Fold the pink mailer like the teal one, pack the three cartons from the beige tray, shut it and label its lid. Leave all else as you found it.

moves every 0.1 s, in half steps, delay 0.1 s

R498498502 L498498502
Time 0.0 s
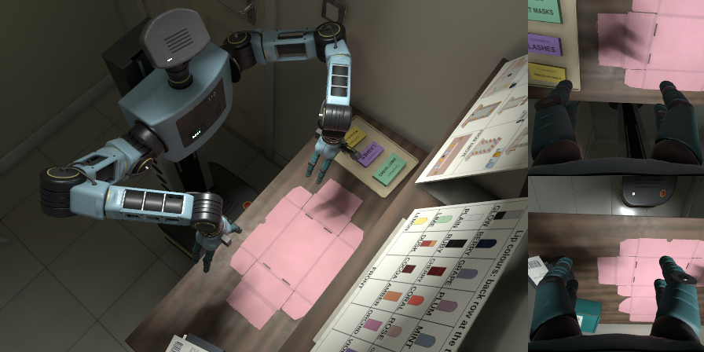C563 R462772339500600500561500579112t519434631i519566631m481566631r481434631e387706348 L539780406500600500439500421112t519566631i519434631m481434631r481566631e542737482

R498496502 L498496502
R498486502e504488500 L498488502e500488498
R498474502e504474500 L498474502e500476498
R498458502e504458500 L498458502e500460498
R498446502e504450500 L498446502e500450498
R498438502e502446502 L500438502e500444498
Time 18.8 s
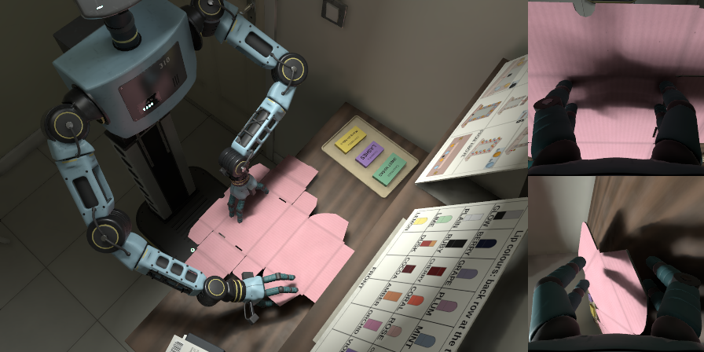C563 R506814319588547511455588483080t519452631i519548631m481548631r481452631e397754343 L480825393516598486565500576112t519566631i519434631m481434631r481566630e511740458

Lr500494503
hold
R500498502498498500500 L502502500498500498500
R498496504498496498500 L508480497491500491500
R498494504496496498500 L513468491480500477500
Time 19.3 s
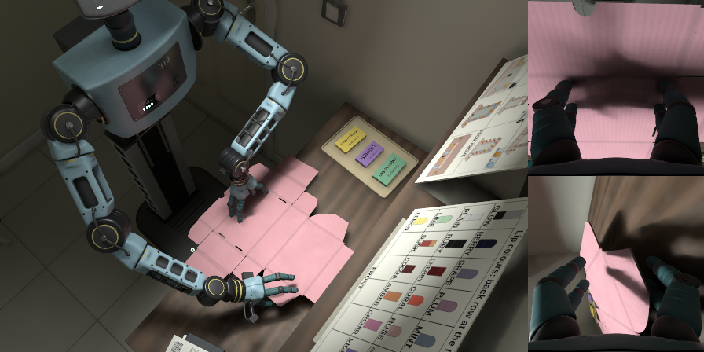C563 R506814319588547511455588483080t519452631i519548631m481548631r481452631e397754343 L480825393516598486565500576112t519566631i519434631m481434631r481566631e511740458

R496492506496496498500 L521466487465500458500m500501500r500499500e502494498
R496490506496496498500 L521472485452500445500t500502500i500498500m500498499r500504499
L519480483446500438500t500505498i500495499m500497499r500505498
R498496504 L515490485448502443500
L511508487459502457500i500497499
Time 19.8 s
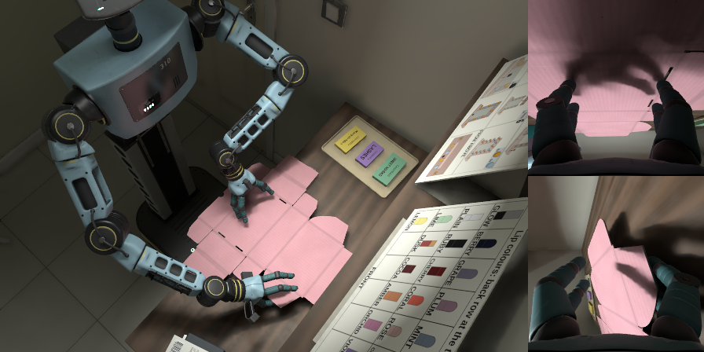C563 R506813319588546513457588479080t519452631i519548631m481548631r481452631e395754342 L485819390543583465565499576110t519563632i519437632m481436632r481564632e511740457

L508522493474502472500
L504528498487500485500
R498494504498496498500 L500522502
R497488508494492496500
R493482513487484493500
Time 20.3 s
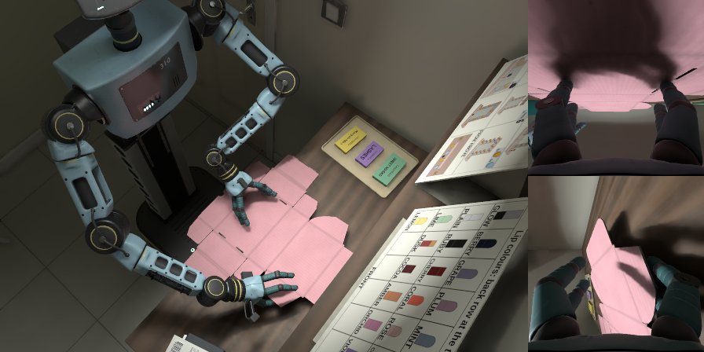C563 R506813320588546514458588478080t519452631i519548631m481549631r481452631e396754343 L487821387558564450565501576112t518566631i519435631m481434631r481566631e506747456

R489476519479476487500e483498493 Li500499500
R486470525475470484500
R484464529473468484500 Lt502499501
R484464529475466482500m500498500r500501500 Li500498499
R482468529473466482500
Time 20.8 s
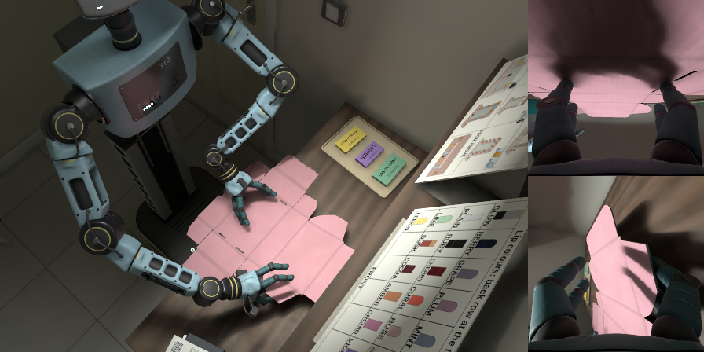C563 R504807325589540523472586457080t519452631i519548631m481549631r481452631e391754341 L487821387558564449565501576112t517567631i519435632m481434631r481566631e506747456

R480472529473468480500m500497501
R478472530473468482500 Lt503499501
R476472530475470482500t500502500i500496501m500495501r500504501
R476476528475470482500t500508500i500485500m500484500r500514500
R476478530475472480500t500516499i500473498m500473498r500526498 Lt503498500i500497499
